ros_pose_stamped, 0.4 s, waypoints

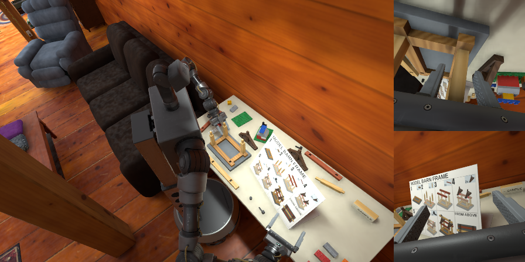R 374 -510 1012, 81 58 -7, 57 -81 -12, 110. L 308 209 848, 22 -61 -77, 94 34 0, 49. Base. Camera 109 -749 2105, 1 64 -77, 95 -24 -19
right_pose: {position: {x: 0.3745, y: -0.5103, z: 1.0121}, orientation: {x: -0.709, y: -0.178, z: -0.636, w: 0.247}}
right_gripper: {position: 0.1100}
left_pose: {position: {x: 0.3075, y: 0.2095, z: 0.8483}, orientation: {x: 0.542, y: 0.768, z: -0.197, w: 0.280}}
left_gripper: {position: 0.0494}
base: {forward: 0.0000, left: 0.0000, turn_left: 0.000}

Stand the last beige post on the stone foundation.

right_pose: {position: {x: 0.3743, y: -0.5104, z: 1.0122}, orientation: {x: -0.709, y: -0.178, z: -0.636, w: 0.247}}
left_pose: {position: {x: 0.3038, y: 0.2180, z: 0.8595}, orientation: {x: 0.541, y: 0.768, z: -0.197, w: 0.280}}
left_gripper: {position: 0.0493}
base: {forward: 0.0001, left: 0.0000, turn_left: 0.000}
